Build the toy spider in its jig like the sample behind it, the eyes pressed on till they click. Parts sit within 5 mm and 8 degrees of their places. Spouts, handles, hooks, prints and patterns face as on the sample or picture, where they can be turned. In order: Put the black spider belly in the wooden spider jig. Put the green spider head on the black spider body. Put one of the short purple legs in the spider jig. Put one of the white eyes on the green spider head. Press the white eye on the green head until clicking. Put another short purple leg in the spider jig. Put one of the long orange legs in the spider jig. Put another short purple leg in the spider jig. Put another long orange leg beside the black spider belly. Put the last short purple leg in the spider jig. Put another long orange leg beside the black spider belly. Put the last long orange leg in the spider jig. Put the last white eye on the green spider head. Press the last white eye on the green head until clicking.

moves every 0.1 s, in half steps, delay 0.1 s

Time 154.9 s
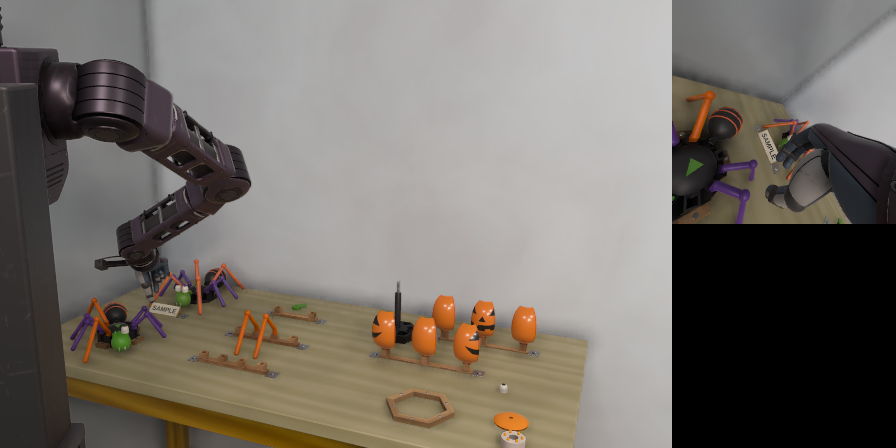C514 R401629602509598519490482598028t512519604i520560605m506560605r492534555l482533550e451553548

R547484486499536513500
R547488486498536514500e530496484
R547492486498536514500e529494485
R547492486498536514500
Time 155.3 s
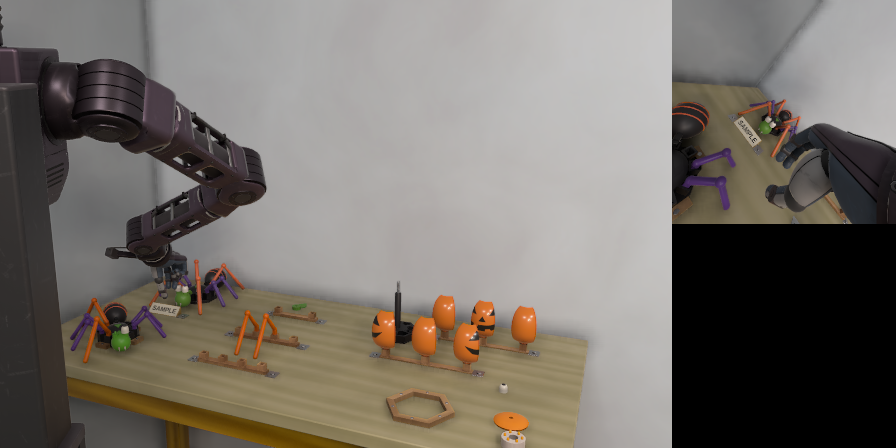C514 R411625599503599517518483597028t512519604i520560605m506560605r492534555l482533550e459553544

R550494486497536513500
R550494486497538513500
R549494484495538512500
R547494486492536512500
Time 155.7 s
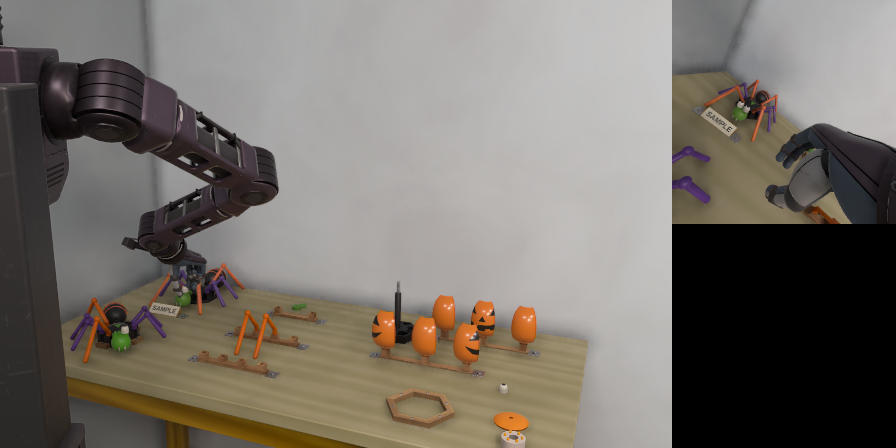C514 R421624597497599515545488589028t512519604i520560605m506560605r492534555l482533550e465552540

R549496487492536512500
R549498487492536512500e521490489
R549498487491536510500e521484492
R549496487489536509500e519488490
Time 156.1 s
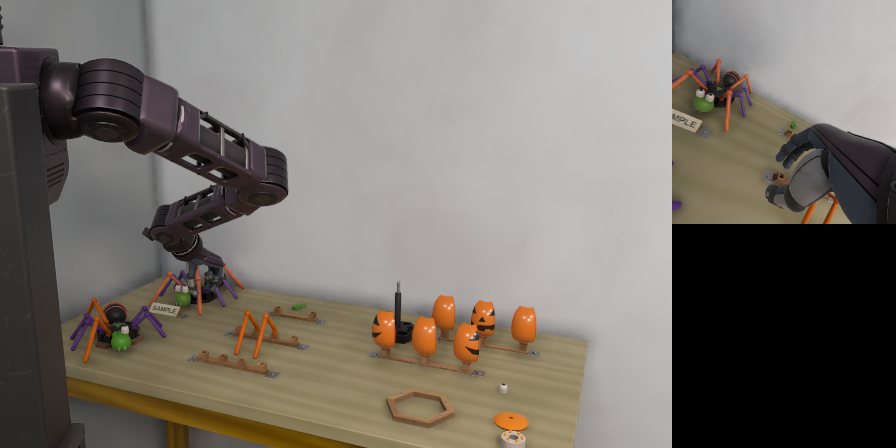C514 R431624594492599511567497574028t512519604i520560605m506560605r492534555l482533550e470551537

R549496487489536509500e518492489
R550498486488536508500e518490489
R549498487489538506500e513482498
R549498487489536506500e512472505
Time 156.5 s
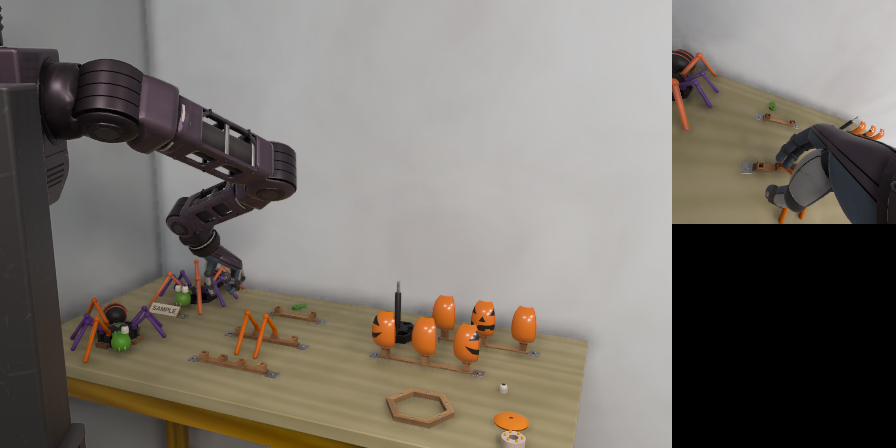C514 R442623591487599506584508554028t512519604i520560605m506560605r492534555l482533550e474549535

R549498487488536505500e510466509
R547498486486536504500e507464514
R549498487486536504500e504468514
R546498487486536504500e501468514
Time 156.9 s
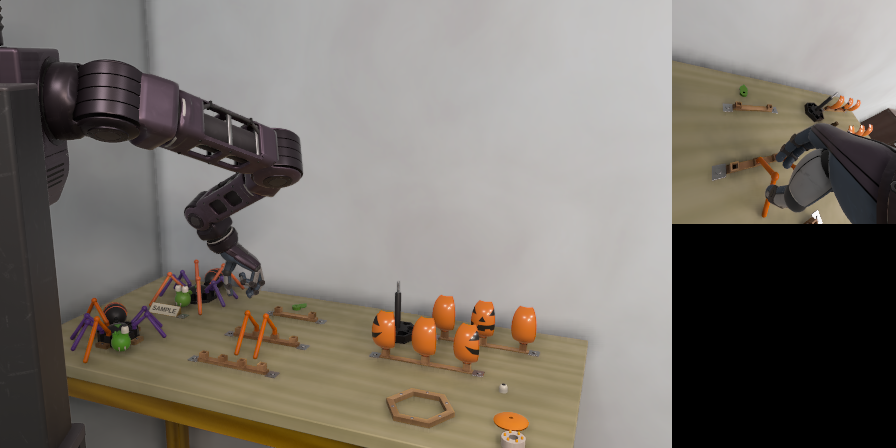C514 R452623588484599501594515530028t512519604i520560605m506560605r492534555l482533550e475543537

R543498487485536502500e497476513
R536500489483536501500e488478519
R531504490484536500500e483482522
R525504493486536498500e477486525
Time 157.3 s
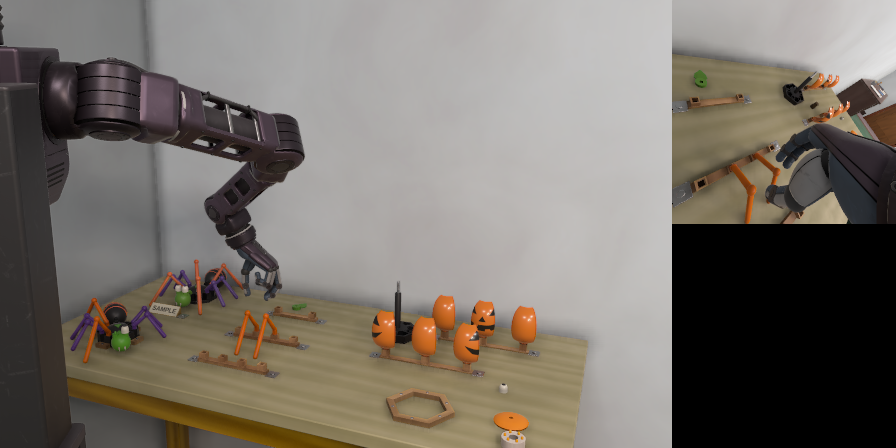C514 R461623586481598495598519502028t512519604i520560605m506560605r492534555l482533550e475537539

R519508493484536497500e471494527
R512514492484536497500e464502529
R507520493486534495500e460516524
R501520496488530495500e460522521
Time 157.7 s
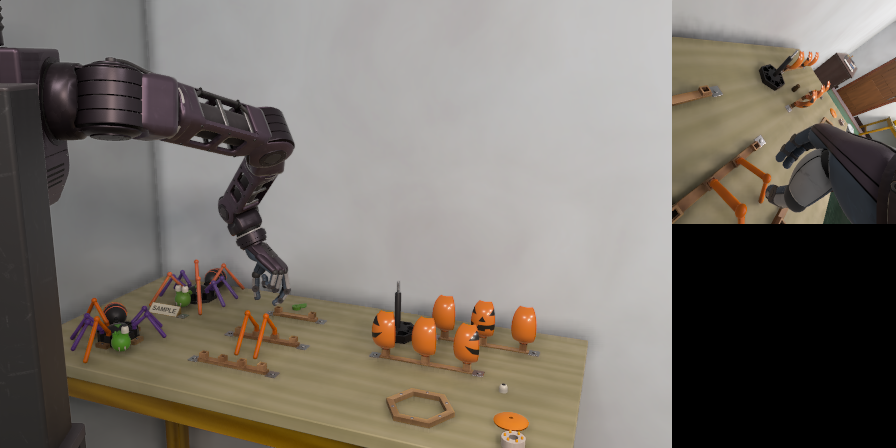C514 R466625584481598490595516475028t512519604i520560605m506560605r492534555l482533550e469536545

R498514496494518498500e474518514
R497504497497508500500
hold
hold
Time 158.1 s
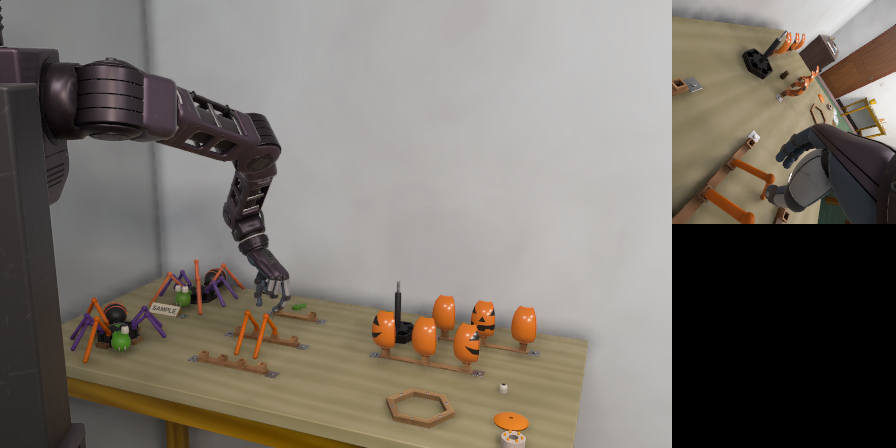C514 R466628584480597487591513460028t512519604i520560605m506560605r492534555l482533550e463539548

R498506496
R497512495
R494518495
R494520495
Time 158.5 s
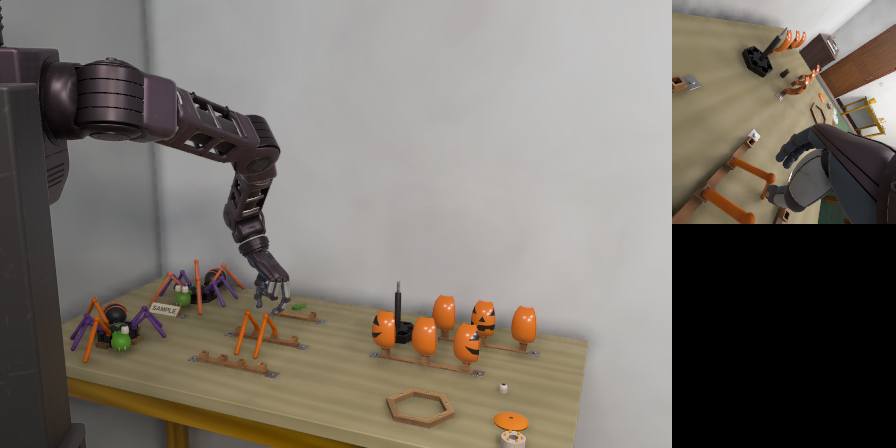C514 R466630584480597487591513460028t512519604i520560605m506560605r492534555l482533550e463540548

R494518495501500499500
R496514496
R496508496
hold
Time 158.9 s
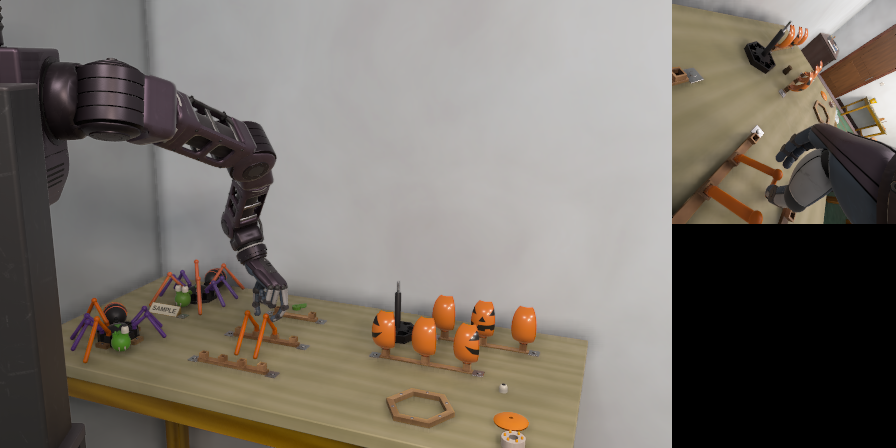C514 R465634583481597487591513460028t512519604i520560605m506560605r492534555l482533550e461543548

hold
R499498499
Rt501504500i500496500m500495500
hold
Rt500504500i500496500m500495500
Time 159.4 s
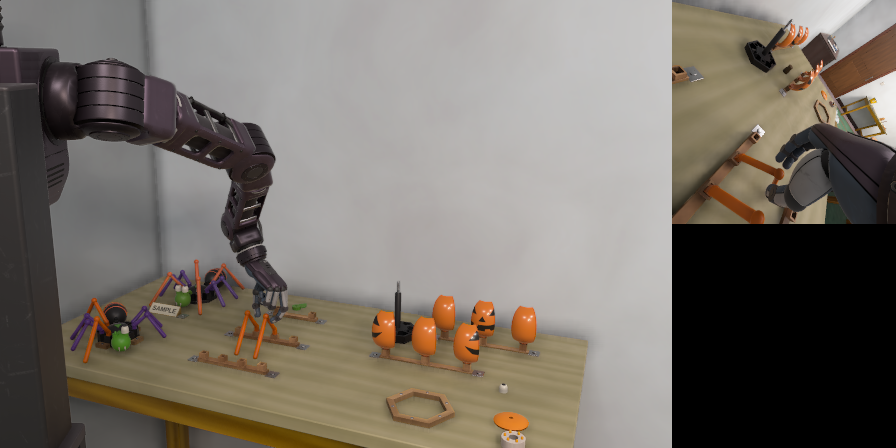C514 R465634583481597487591513460024t512521604i520558605m506557605r492534555l482533550e461543548

Rt500504500i500496500m500495500
Ri500496500m500495500
Rt500503500i500495500m500495500
Rt500503500i500495500m500495500
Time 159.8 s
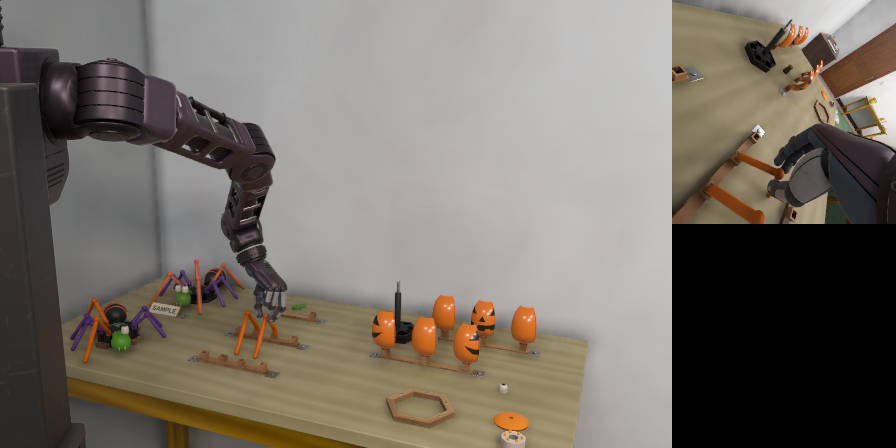C514 R465634583481597487591513460014t513525604i520553605m506551605r492534555l482533550e461543548

Rt500504500i500495500m500495500
Rt500504500i500495500m500495500
Rt500499500i500495500m500499500
Rt500503499i500499499m499498499
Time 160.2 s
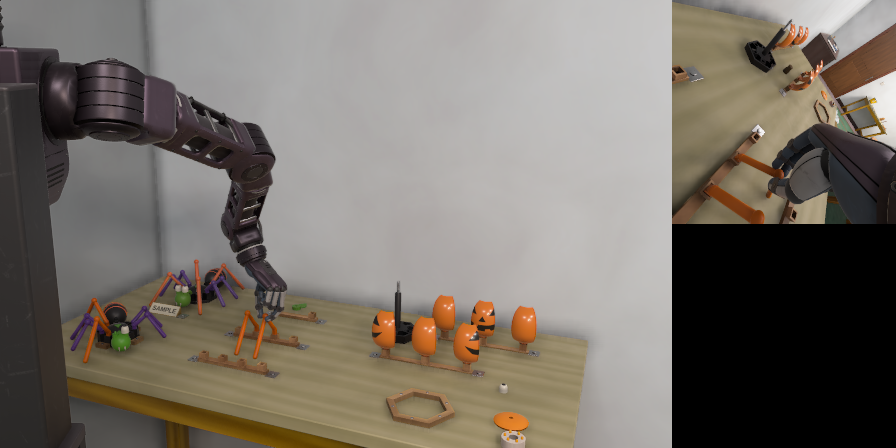C514 R465634583481597487591513460008t513527605i520548606m506547606r492534555l482533550e461543548

Rt501509497i499498498m499497498r500500498l500500499
R499498499t501513496i499497498m499495497l500500498
R499494499t501509497i499497499m500496498r500500497
R499488499t500508498i499496499l501500498
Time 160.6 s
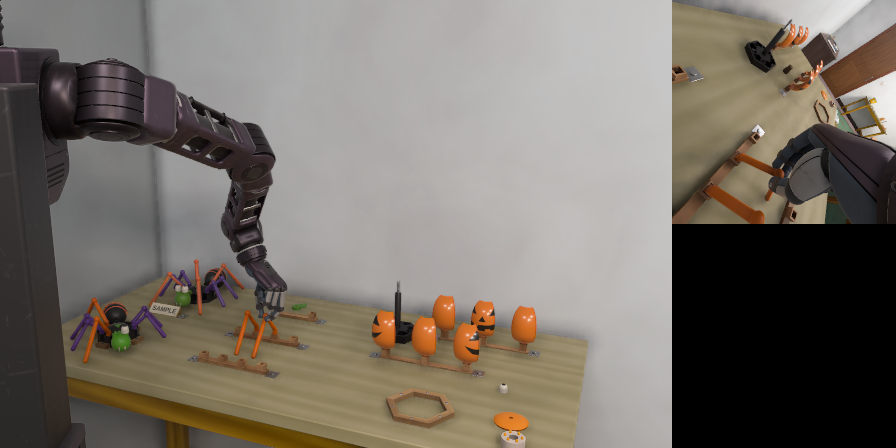C514 R465634583481597487591513460006t513528604i520548605m505546605r492534554l482533549e461543548

R497482497r500500498l501500498
R497478497r500500498
R498476496r500500498l500500498
R497474497
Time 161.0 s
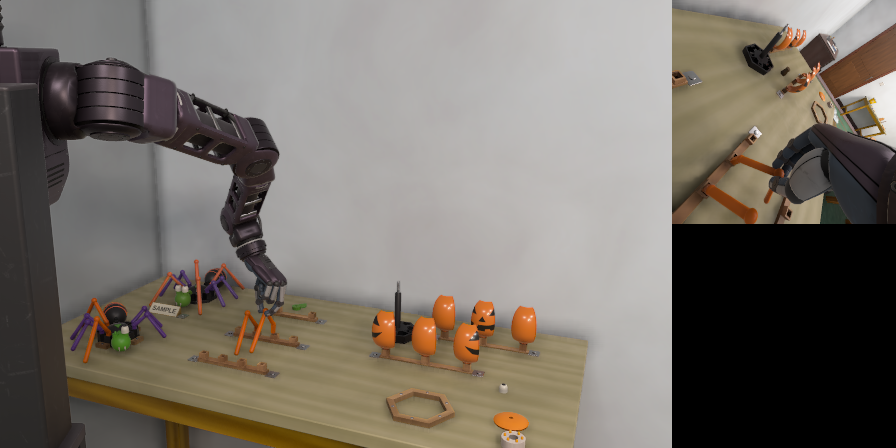C514 R465631583481597487591513460006t513528604i519548605m505546605r492534551l483533547e463541548

R497472497r500500498l500500498e510476504
R499470499500496500500e509470505
R492468501499484499500e506464505
R487468502499472499500t500508497i500495498m499495497r500501498l500501499e506468505
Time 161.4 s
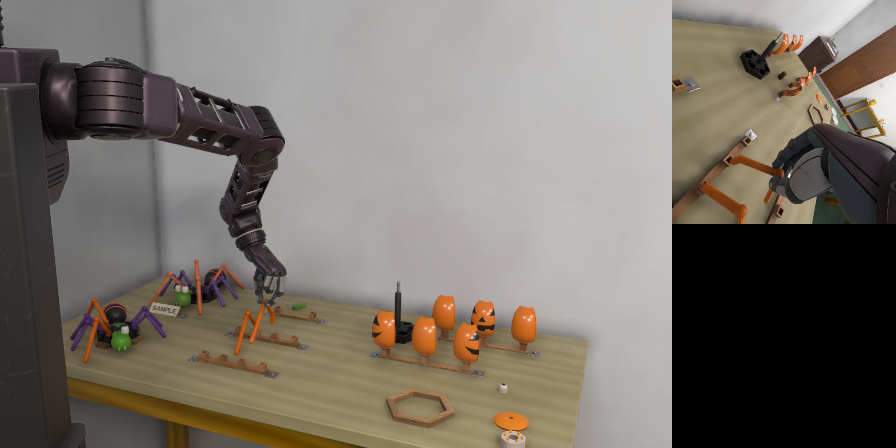C514 R465625583481597487592513462006t513528604i519548605m505546605r492533549l482533545e465536548

R489480501499478499500e503480503
R496492499t500509497l500501499
R499498499500498500500m500495498r500501499l500501499
hold
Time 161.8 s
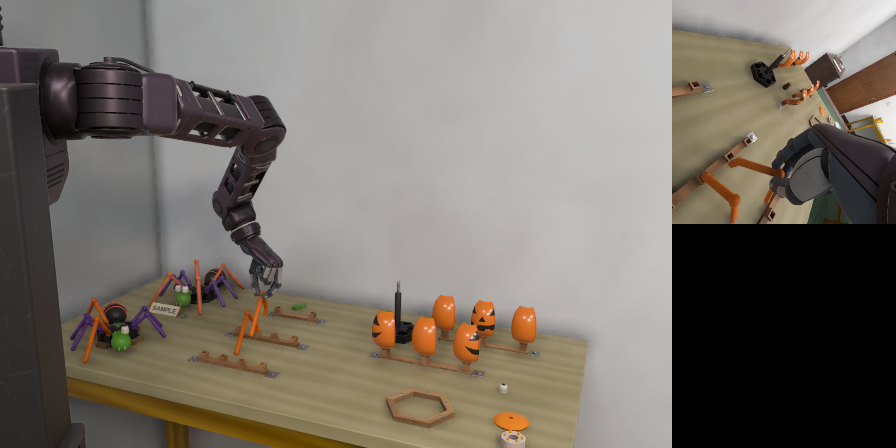C514 R464622583484597484596512474005t512529604i520547605m505546605r492534548l482534543e466531549

hold
R490486502501484499500
R480474504500468497500t502509498r499501500
R473472506499462499500
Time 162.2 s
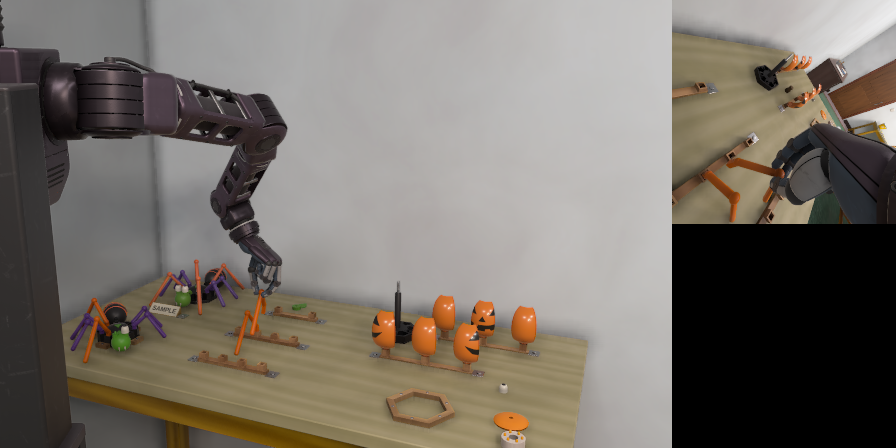C514 R463620584485597483598512481005t512529604i520547605m505546605r492535547l482535543e466530549

R468476509499462499500
R464480514500460497500
R458482514500460497500
R456484514501460499500e482482514
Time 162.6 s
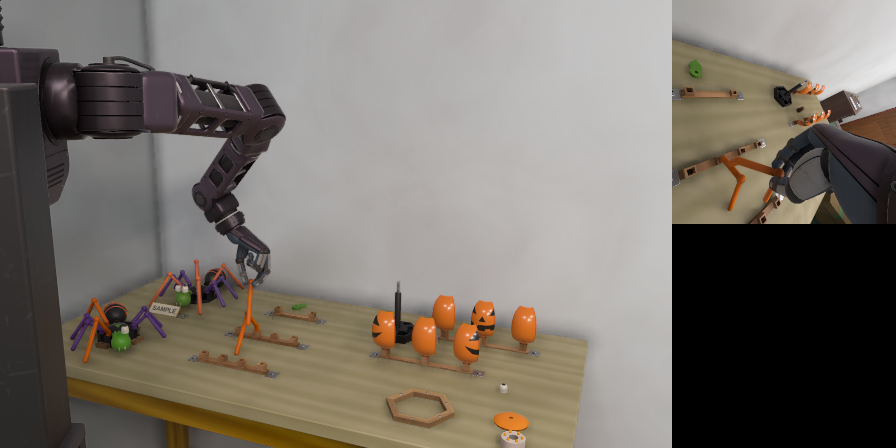C514 R457616586492597479599510509005t512529604i520547605m505546605r491536547l482535543e465526550

R454486516501462499500
R454488516500462500500
R453490514499462499500
R453492514500460497500
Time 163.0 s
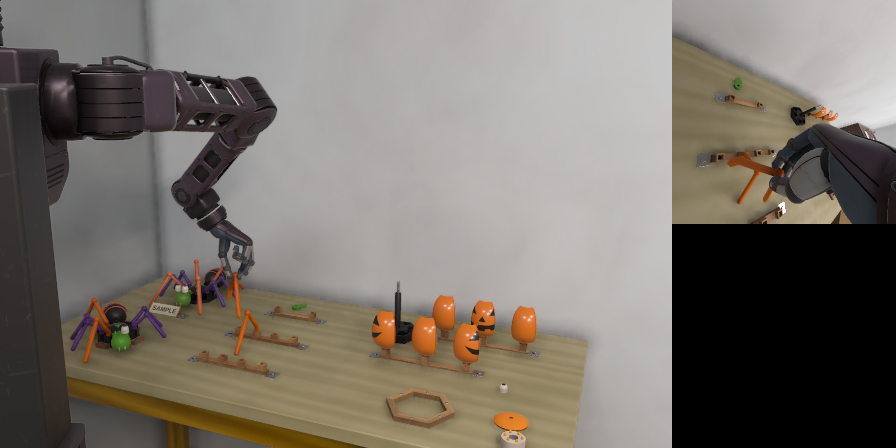C514 R448613589499597478593509536005t512529604i520547605m505546605r491536547l482535543e461523553

R453494514501460499500
R453494514501460499500
R453494514501460499500e475488513
R453496514501462499500
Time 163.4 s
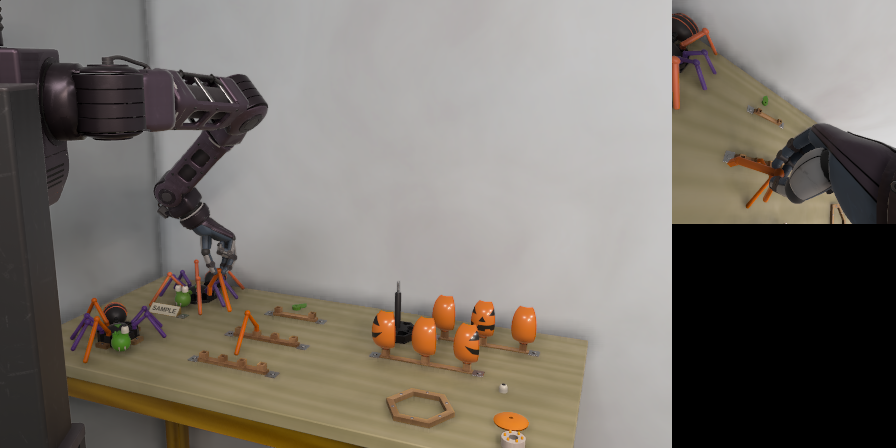C514 R438612593507597479579508561005t512529604i520547605m505546605r491536547l482535543e457522555

R453496514501462499500
R453498514501460499500
R453498514501460499500
R454498513501460499500e493506502
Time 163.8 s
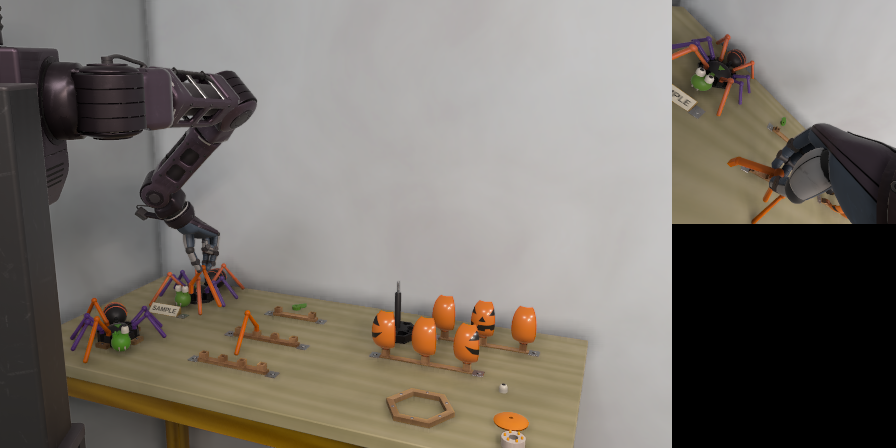C514 R429612596514597482558507581005t512529604i520547605m505546605r491536547l482535543e452521558

R454498513501462501500e497514500
R454500513501462501500e503520497
R453500514503462500500e499520499
R453502514501460499500e500526497
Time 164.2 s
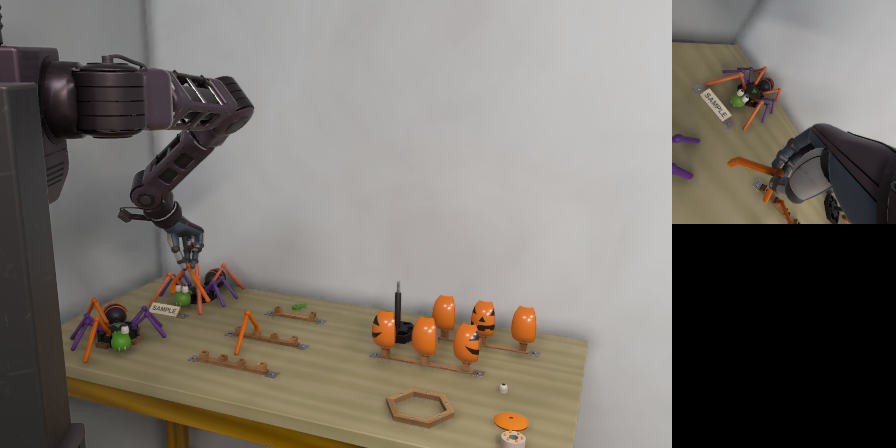C514 R420612600518598487534506594005t512529604i520547605m505546605r491536547l482535543e450523558

R453500514501460499500e494516500
R456502514503462500500e490512502
R456502514503462500500e490510502
R454504513503460500500e496520499
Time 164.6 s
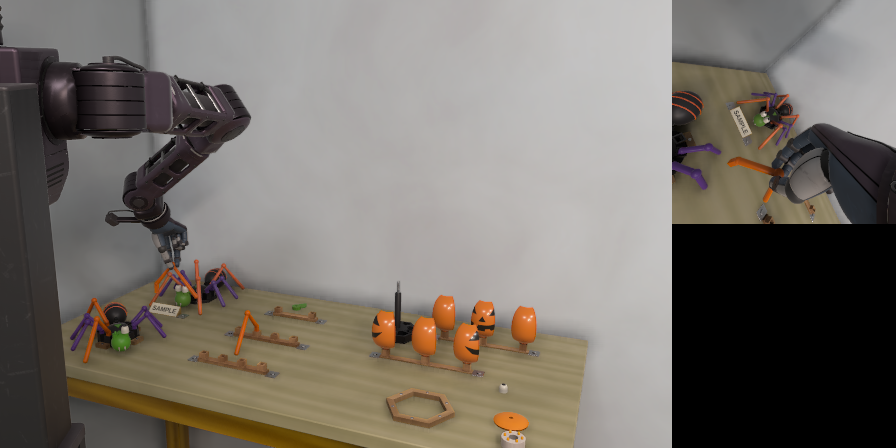C514 R411612603522597494506505600005t512529604i520547605m505546605r491536547l482535543e449527558

R454506513503460500500
R456506514501460501500
R456508514501460501500
R457510513503462500500t502509497i498495498m500494497
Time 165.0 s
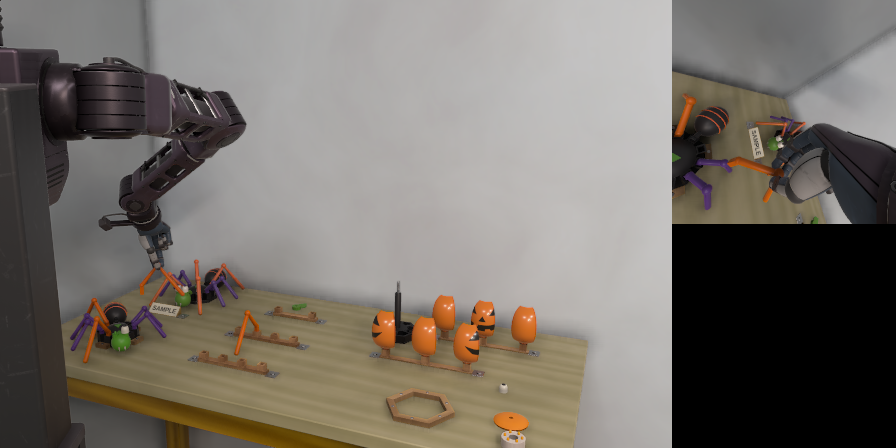C514 R402614607522598501477504597005t512529604i520547605m505546605r491536547l482535543e447530558

R457512513503462500500
R458514511501460501500
R461518511501460501500e484518500
R466520508501462501500e484520500
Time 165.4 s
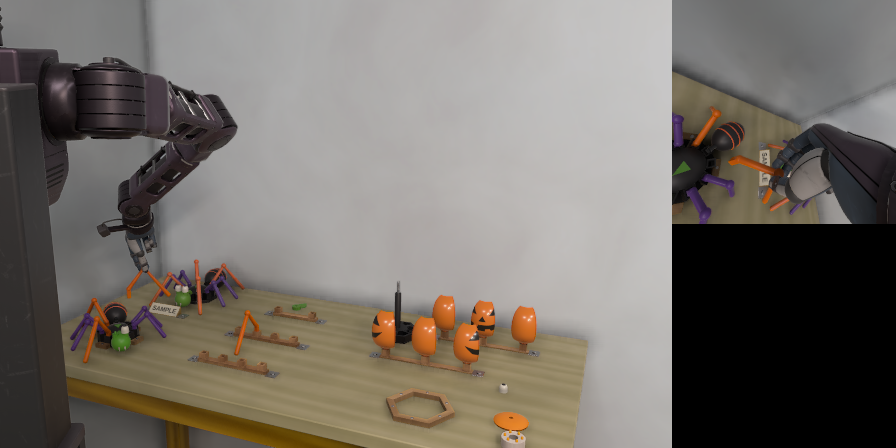C514 R393617610520597509451502587006t513529604i519548605m506546605r491536547l482535543e443531559

R472522507501462501500
R479520506503462500500
R483520504503460500500e486510501
R486520501501460501500e486508501
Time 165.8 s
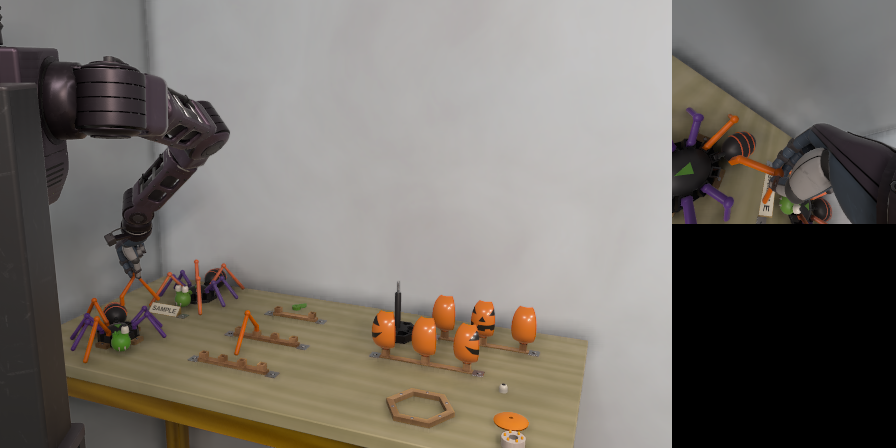C514 R388621612517597515429501570006t513529604i519548605m506546605r491536547l482535543e439534559

R490518499501460501500e472494507
R493516499501462501500
R493516502503462503500
R494516500503464503500e465506504
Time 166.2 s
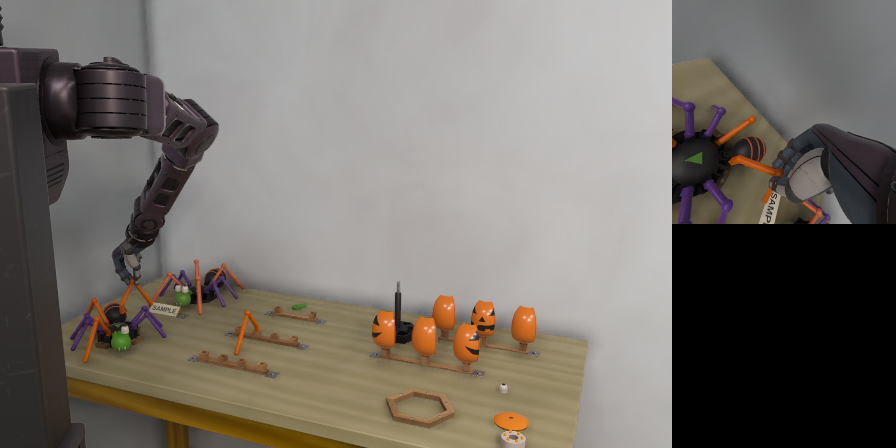C514 R386625613511597520412500547006t513529604i519548605m506546605r491536547l482535543e433534561

R497518497500466500500e476518497
R498512496499480499500
hold
hold
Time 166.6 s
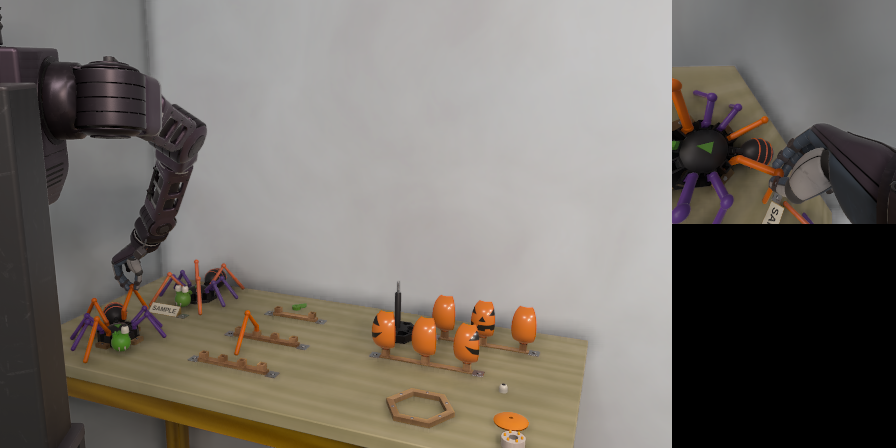C514 R386628613506597522405499530006t513529604i519548605m506546605r491536547l482535543e428536560

R500498497500500500500
hold
R499500499
hold
hold
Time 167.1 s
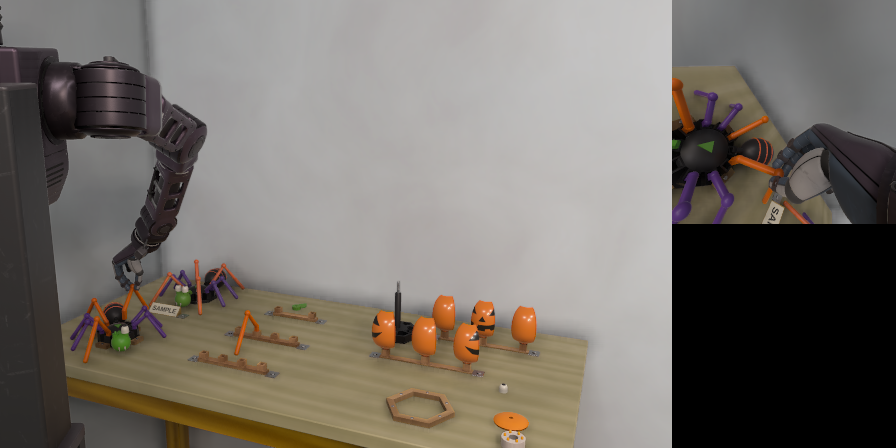C514 R386629613506597522405499530006t513529604i519548605m506546605r491536547l482535543e428536560

R497498497501494499500
R497500497501488496500
R499502499501490496500
R499504499500494497500
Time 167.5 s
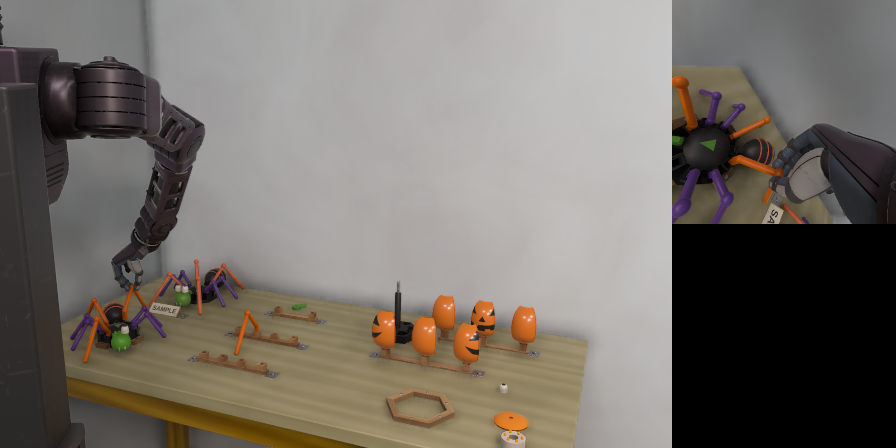C514 R386629613507597523403501525006t513529604i519548605m506546605r491536547l482535543e427536560

R499506499
R499506499e504512496
R499506499501500499500e505512497
R500504497t500509497e507512498
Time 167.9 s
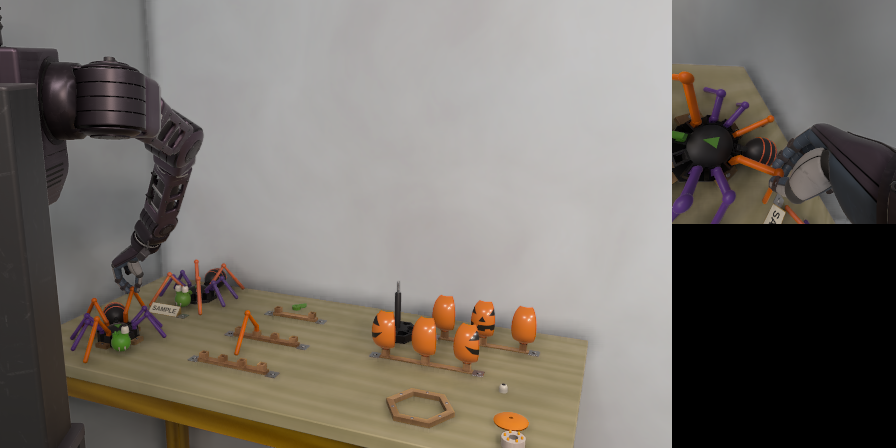C514 R386630613507597523403502523006t513529604i519548605m506546605r491536547l482535543e427538560

R498504496504500498500
R498504496507500498500
R496506496507500498500
R498508496507500498500
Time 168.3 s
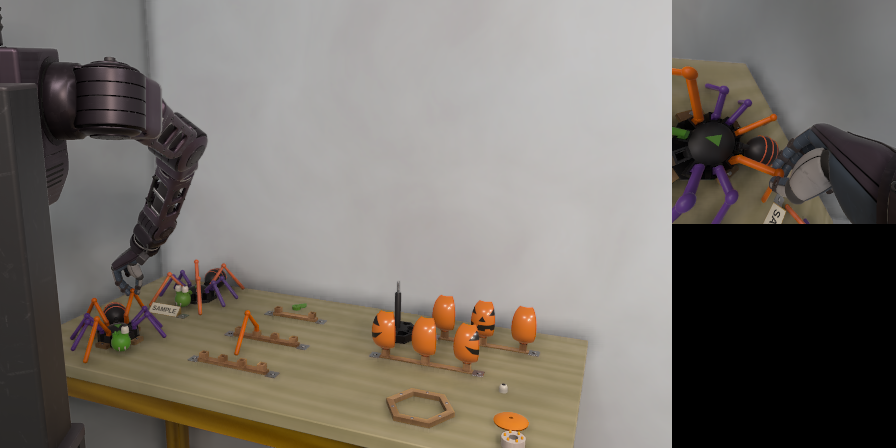C514 R386631613508596526403502523006t512529604i519547605m506546605r491536547l482535543e428540559

R498508496
R497506495i500496499
R497504495
hold
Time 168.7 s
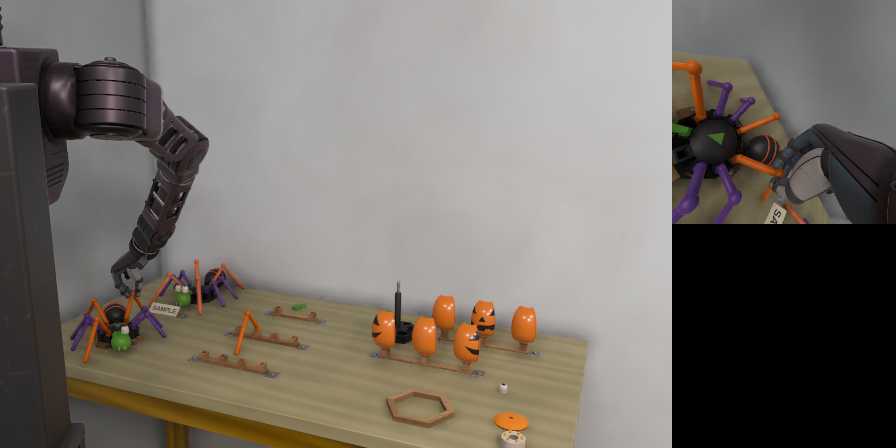C514 R385633613509596528403502523006t512529604i520548605m506546605r491536547l482535543e429541559

hold
hold
R499502499497500500500t502512496i499494498m499493496
R499504499496500502500
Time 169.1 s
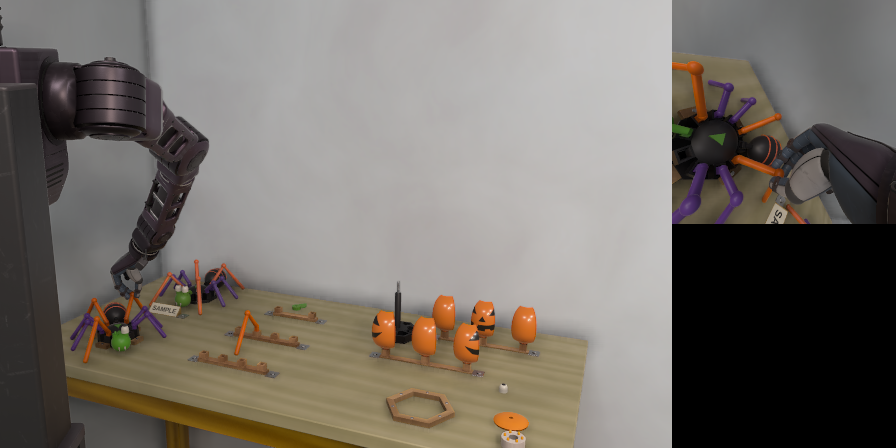C514 R386633612509596528403502523006t512529604i520548605m506546605r491536547l482535543e429542559

R499504499496500502500i498494498
R500504497497500500500
hold
hold
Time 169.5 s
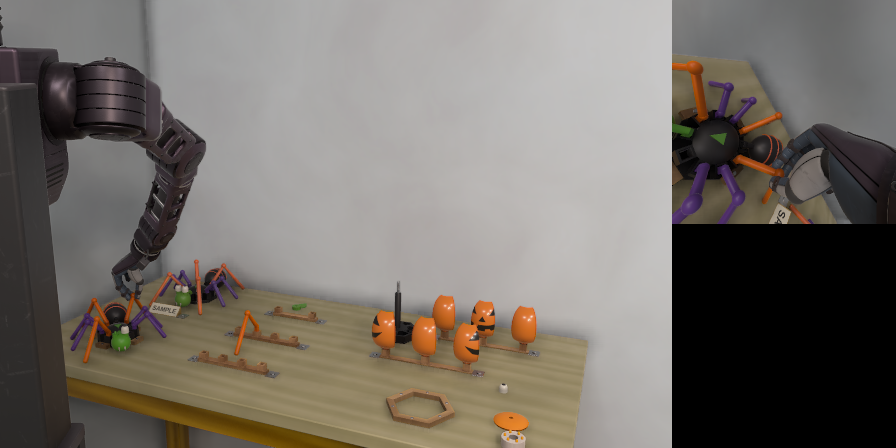C514 R386634613508596525403502523005t513529604i519547605m505546605r491536547l482535543e428543558

hold
Rt501506498i500497499m500496498
Rt500501500i501500500m500499500
Rt500498500i500502500m500502500
Rt500496500i500504500m500505500
Rt500491500i501511500m500513500r500500501l500500501
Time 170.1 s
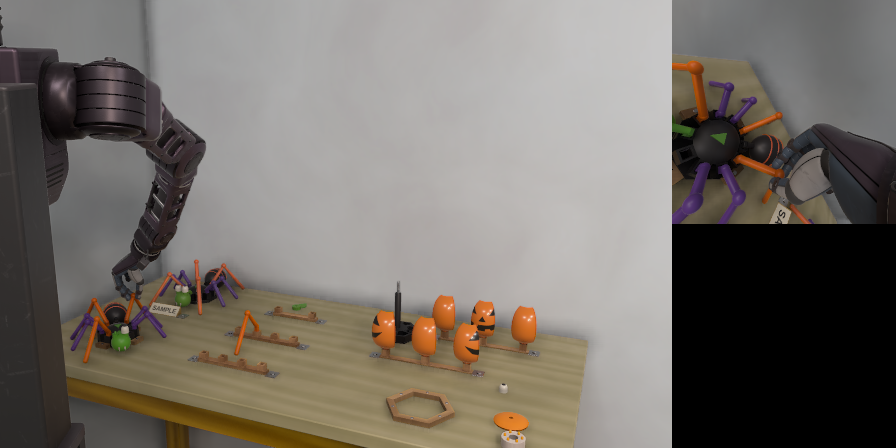C514 R386634612508596525403502523008t512527604i520548605m505547605r491536547l482535543e428543559

R497500497t500491500i500511500m500514500r500499504l500500503
R499498499500500500500t500495500i500507500m500509500r500499503l500499503
Rm500502500r500499505l501498504
R499498499r500499504l500499503
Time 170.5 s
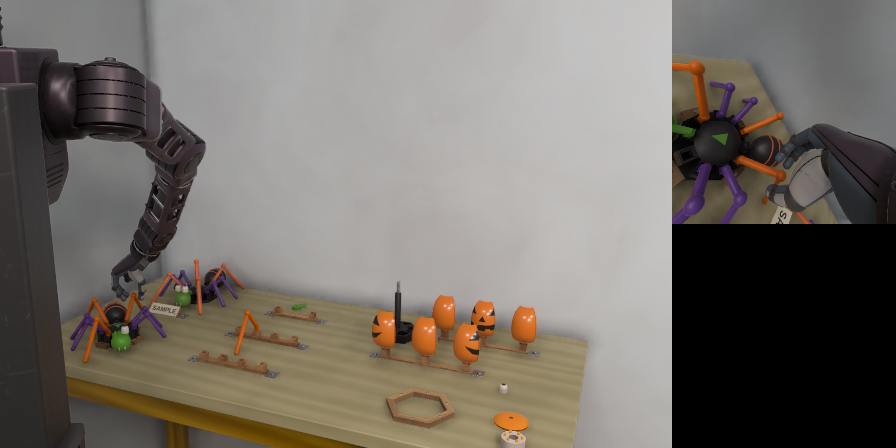C514 R386634612508597525403502523028t512519604i520559605m505560605r491535550l481535545e428543558

Rr500499504
R500492494r500500502l500500501
R502476489503502500500r500500502l501500501
R519466482504504498500
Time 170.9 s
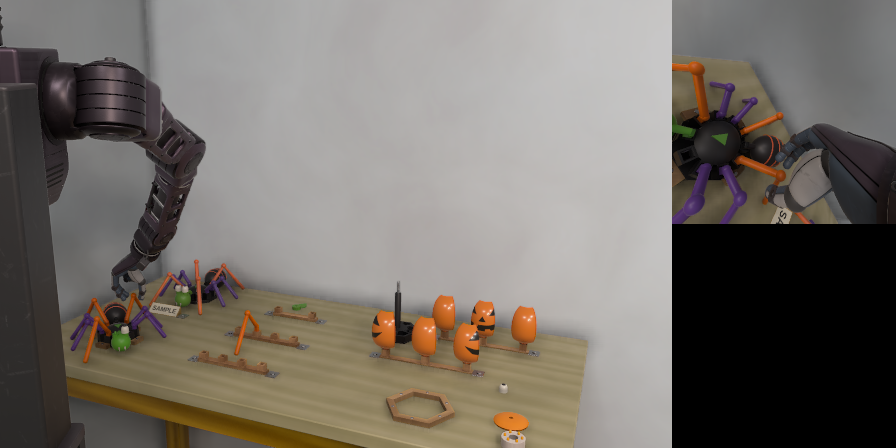C514 R386634612508597525403502523027t512519604i520559605m505559605r491534555l481534548e428542559

R545464470505506497500
R571470462507506498500l500500501
R589478456507506498500
R599486454507504498500
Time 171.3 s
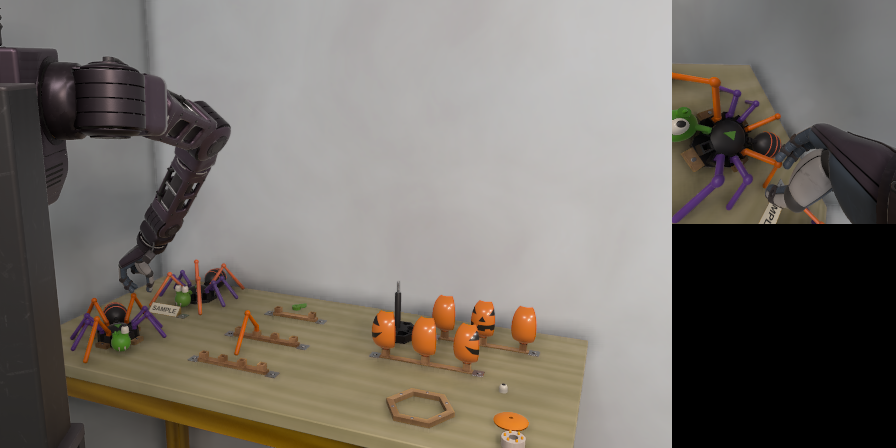C514 R394627607510595528404502527027t512519604i520559605m505559605r491534556l482533549e443534559

R600492453507504498500l500499500
R600496453507506498500
R600496453506506500500
R602496451504506498500
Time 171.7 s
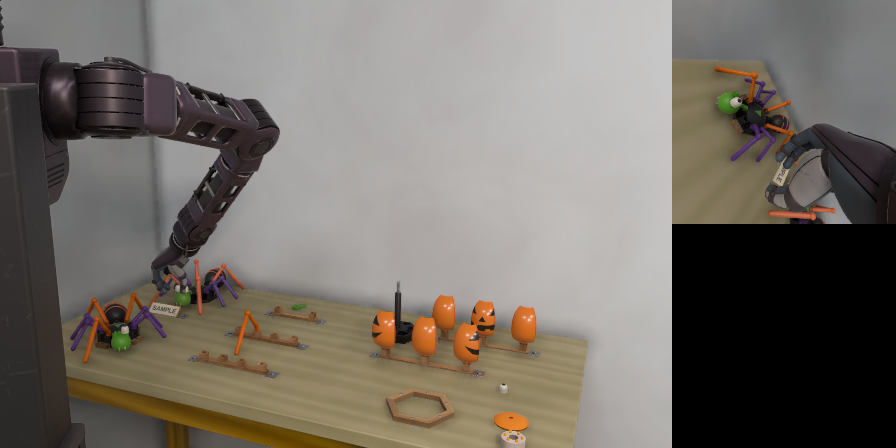C514 R415625598512594533405502531027t512519604i520559605m505559605r491534556l482533550e465533549

R600494453505504497500
R598496456507504498500
R597496457507506498500
R586502464507506498500
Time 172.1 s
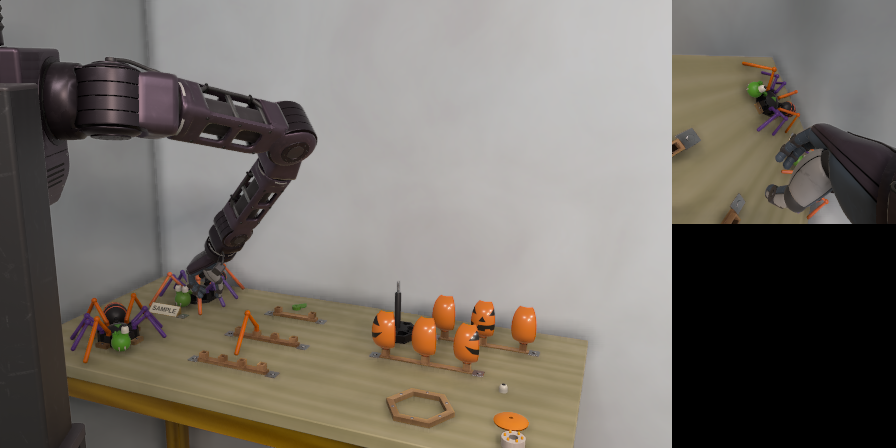C514 R437624589514592537406501534027t512519604i520559605m505559605r491534556l482533550e482533534

R567510476507506498500
R546518490506504500500
R526524501504504498500
R512520505
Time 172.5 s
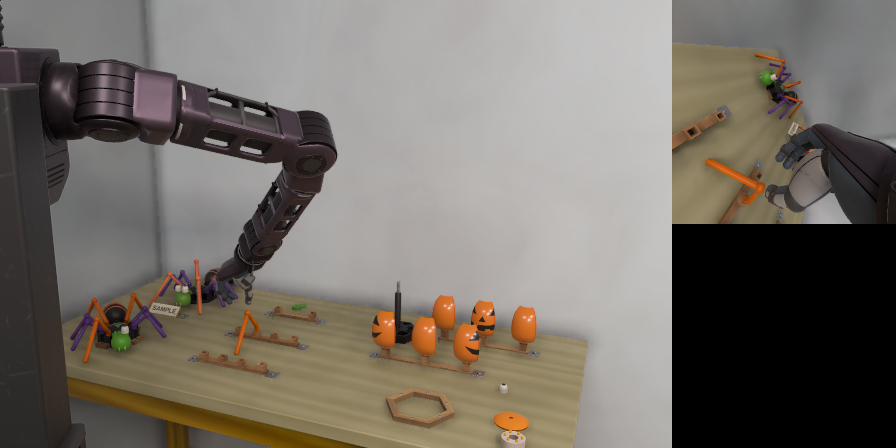C514 R452626583517590540407500538027t512519604i520559605m505559605r491534556l482533550e489536521

R503510503
hold
hold
hold
